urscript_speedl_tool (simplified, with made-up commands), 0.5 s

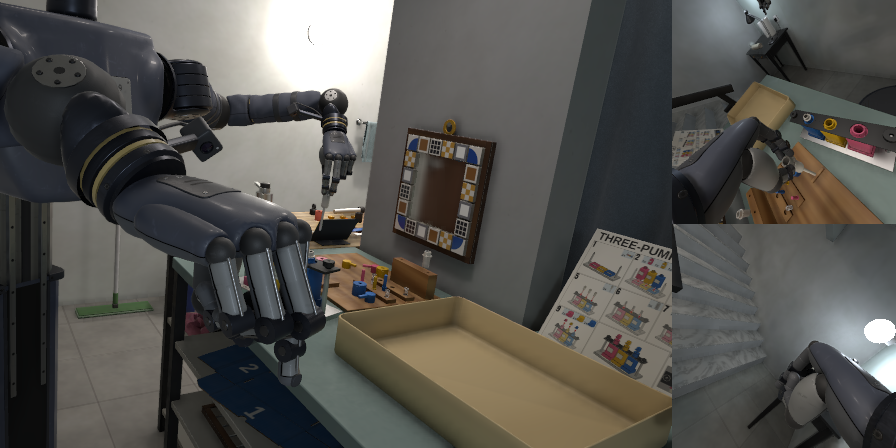R -11 161 302, 38 90 -19, 80 -43 -43, 0, tips 21 44 80, 18 47 124, 6 44 75, -10 40 66, -22 39 60. L 5 205 1271, 0 100 1, -22 -1 97, 10, tips 15 -33 124, 23 -57 125, 6 -60 126, -10 -42 56, -22 -42 51. Base. Camera 456, 3 22 97, 99 -12 0

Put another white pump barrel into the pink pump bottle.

right: speedl(in_tool([0.000, 0.000, 0.000, 0.00, 0.00, 0.00]), a=5)
right: rq_move(255)
right: set_thumb([0.000, 0.000, 0.000])
right: set_index([0.000, 0.000, 0.000])
right: set_middle([0.000, 0.000, 0.000])
right: set_ring([0.000, 0.000, 0.000])
right: set_little([0.000, 0.000, 0.000])
left: speedl(in_tool([0.209, -0.050, -0.006, 0.00, -0.01, 0.62]), a=5)
left: rq_move(255)
left: set_thumb([0.000, 0.000, 0.000])
left: set_index([0.000, 0.000, 0.000])
left: set_middle([0.000, 0.000, 0.000])
left: set_ring([0.000, 0.000, 0.000])
left: set_little([0.000, 0.000, 0.000])
set_base([0.000, 0.000, 0.000])
